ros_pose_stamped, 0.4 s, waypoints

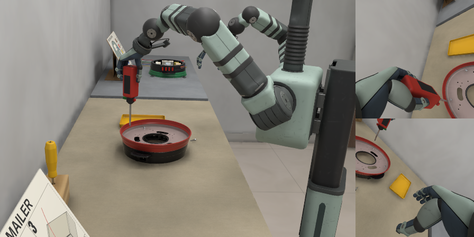R 431 -286 278, 0 0 -100, 97 26 0, 70, tips 12 -2 104, 17 81 106, 3 81 105, -11 81 102. L 573 126 290, 0 0 -100, -99 11 0, 36, tips 13 -11 105, 18 -60 105, 3 -61 105, -10 -61 102. Base. Camera -103 1272 611, 37 -87 -33, -91 -41 5
right_pose: {position: {x: 0.4310, y: -0.2864, z: 0.2777}, orientation: {x: 0.609, y: 0.793, z: 0.001, w: 0.002}}
right_gripper: {position: 0.0700}
right_thumb: {thumb_x: 0.0125, thumb_y: -0.0018, thumb_z: 0.1041}
right_index: {index_x: 0.0174, index_y: 0.0805, index_z: 0.1055}
right_middle: {middle_x: 0.0035, middle_y: 0.0810, middle_z: 0.1052}
right_ring: {ring_x: -0.0108, ring_y: 0.0810, ring_z: 0.1022}
left_pose: {position: {x: 0.5726, y: 0.1261, z: 0.2900}, orientation: {x: -0.669, y: 0.743, z: 0.002, w: 0.001}}
left_gripper: {position: 0.0362}
left_thumb: {thumb_x: 0.0131, thumb_y: -0.0114, thumb_z: 0.1047}
left_index: {index_x: 0.0181, index_y: -0.0598, index_z: 0.1051}
left_middle: {middle_x: 0.0034, middle_y: -0.0605, middle_z: 0.1052}
left_ring: {ring_x: -0.0104, ring_y: -0.0606, ring_z: 0.1023}
base: {forward: 0.0000, left: 0.0000, turn_left: 0.000}

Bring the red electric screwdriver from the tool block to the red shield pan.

right_pose: {position: {x: 0.4309, y: -0.2869, z: 0.2776}, orientation: {x: 0.609, y: 0.793, z: 0.001, w: 0.002}}
right_thumb: {thumb_x: 0.0126, thumb_y: -0.0018, thumb_z: 0.1041}
right_index: {index_x: 0.0175, index_y: 0.0812, index_z: 0.1054}
right_middle: {middle_x: 0.0035, middle_y: 0.0815, middle_z: 0.1052}
right_ring: {ring_x: -0.0108, ring_y: 0.0808, ring_z: 0.1022}
left_pose: {position: {x: 0.5875, y: 0.0309, z: 0.2882}, orientation: {x: -0.622, y: 0.783, z: 0.001, w: 0.000}}
left_gripper: {position: 0.0216}
left_thumb: {thumb_x: 0.0130, thumb_y: -0.0415, thumb_z: 0.0966}
left_index: {index_x: 0.0172, index_y: -0.0419, index_z: 0.1000}
left_middle: {middle_x: 0.0041, middle_y: -0.0515, middle_z: 0.1030}
left_ring: {ring_x: -0.0101, ring_y: -0.0565, ring_z: 0.1011}
base: {forward: -0.0001, left: 0.0000, turn_left: 0.000}
